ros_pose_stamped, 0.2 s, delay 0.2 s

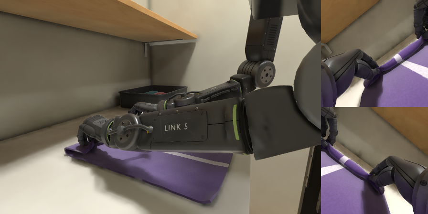R 458 17 29, 64 16 -75, 76 5 65, 0, tips 15 36 103, 19 48 107, 4 45 105, -11 39 102, -23 40 92. L 464 174 29, 64 -18 -75, -75 8 -66, 0, tips 15 -36 103, 18 -47 106, 6 -47 105, -11 -39 102, -24 -41 92. Base. Camera 97 481 220, 45 -86 -22, -89 -46 -1
right_pose: {position: {x: 0.4578, y: 0.0166, z: 0.0292}, orientation: {x: 0.626, y: 0.696, z: 0.291, w: 0.198}}
right_gripper: {position: 0.0000}
right_thumb: {thumb_x: 0.0147, thumb_y: 0.0363, thumb_z: 0.1027}
right_index: {index_x: 0.0187, index_y: 0.0478, index_z: 0.1069}
right_middle: {middle_x: 0.0038, middle_y: 0.0446, middle_z: 0.1053}
right_ring: {ring_x: -0.0108, ring_y: 0.0386, ring_z: 0.1021}
right_little: {little_x: -0.0234, little_y: 0.0400, little_z: 0.0917}
left_pose: {position: {x: 0.4638, y: 0.1735, z: 0.0288}, orientation: {x: -0.612, y: 0.707, z: -0.295, w: 0.196}}
left_gripper: {position: 0.0000}
left_thumb: {thumb_x: 0.0155, thumb_y: -0.0356, thumb_z: 0.1031}
left_index: {index_x: 0.0177, index_y: -0.0471, index_z: 0.1060}
left_middle: {middle_x: 0.0062, middle_y: -0.0466, middle_z: 0.1053}
left_ring: {ring_x: -0.0110, ring_y: -0.0393, ring_z: 0.1020}
left_little: {little_x: -0.0235, little_y: -0.0412, little_z: 0.0921}
base: {forward: 0.0000, left: 0.0000, turn_left: 0.000}

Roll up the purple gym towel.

right_pose: {position: {x: 0.4565, y: 0.0168, z: 0.0285}, orientation: {x: 0.630, y: 0.700, z: 0.278, w: 0.189}}
right_thumb: {thumb_x: 0.0191, thumb_y: 0.0715, thumb_z: 0.0788}
right_index: {index_x: 0.0152, index_y: 0.0195, index_z: 0.0924}
right_middle: {middle_x: 0.0042, middle_y: 0.0323, middle_z: 0.0982}
right_ring: {ring_x: -0.0108, ring_y: 0.0392, ring_z: 0.1020}
right_little: {little_x: -0.0233, little_y: 0.0400, little_z: 0.0917}
left_pose: {position: {x: 0.4634, y: 0.1738, z: 0.0274}, orientation: {x: -0.615, y: 0.712, z: -0.284, w: 0.184}}
left_thumb: {thumb_x: 0.0193, thumb_y: -0.0706, thumb_z: 0.0788}
left_index: {index_x: 0.0158, index_y: -0.0218, index_z: 0.0929}
left_middle: {middle_x: 0.0043, middle_y: -0.0339, middle_z: 0.0990}
left_ring: {ring_x: -0.0110, ring_y: -0.0392, ring_z: 0.1019}
base: {forward: 0.0002, left: 0.0000, turn_left: 0.000}
